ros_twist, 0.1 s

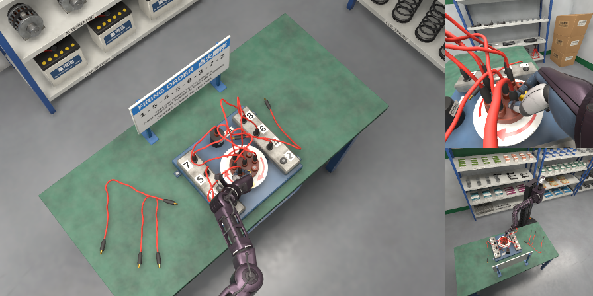R 84 -812 122, 35 -61 -71, -86 -51 0, 4, tips 15 28 105, 13 50 105, 6 38 52, -9 36 47, -18 35 43. Base. Camera -21 -253 1744, 11 -36 -93, -95 -32 1

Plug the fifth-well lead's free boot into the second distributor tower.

twist: {linear: {x: -0.002, y: -0.002, z: 0.005}, angular: {x: 0.00, y: 0.00, z: 0.00}}
gripper: {position: 0.006}
thumb: {thumb_x: -0.001, thumb_y: -0.027, thumb_z: 0.001}
index: {index_x: 0.004, index_y: 0.021, index_z: -0.001}
middle: {middle_x: 0.000, middle_y: 0.000, middle_z: 0.000}
ring: {ring_x: 0.000, ring_y: 0.000, ring_z: 0.000}
little: {little_x: 0.000, little_y: 0.000, little_z: 0.000}
cmd_vel: {linear: {x: 0.000, y: 0.000}, angular: {z: 0.00}}
